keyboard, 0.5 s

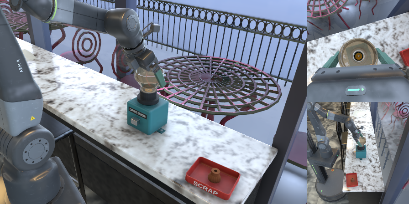R 9 383 853, 39 87 31, 63 0 -77, 110. Camera 574, 2 49 87, 100 -4 0

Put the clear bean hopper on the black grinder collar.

> a22 r61 s19
